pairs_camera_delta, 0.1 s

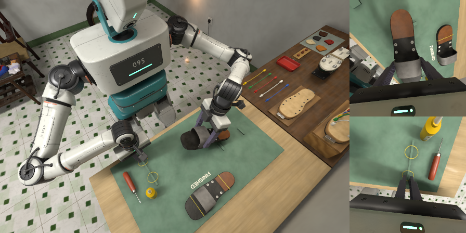R -152 187 746, 5 53 84, -81 51 -28, 12. L 116 84 716, -23 65 72, 34 75 -56, 83. Base. Camera 781, -5 -53 -85

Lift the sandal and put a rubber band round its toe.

R: position x=+0 y=+0 z=+0 | L: position x=+5 y=-2 z=+11 rotation rx=+1.6 ry=-6.5 rz=-5.7 grip=-10 | base forward=+0 left=+0 turn_left=+0.0
